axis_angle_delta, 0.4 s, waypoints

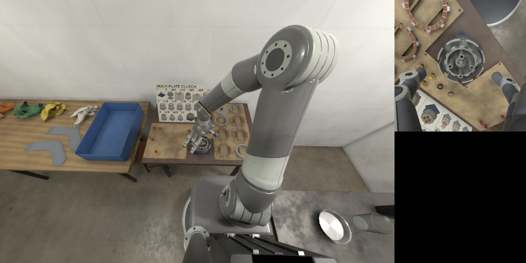R 442 136 142, 0 0 -100, -71 70 0, 126, tips 0 -77 176, 30 123 158, 0 72 178, -30 125 156. Camera 10 159 875, 55 1 -84, 3 -100 0

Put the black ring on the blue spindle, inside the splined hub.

position: 1.2 0.4 0.0; rotation: -0.01 0.05 1.00 0.7; gripper: 9.6; thumb: 0.0 1.2 0.0; index: 0.0 0.2 -0.1; middle: 0.0 -2.1 0.0; ring: 0.0 -0.1 0.1
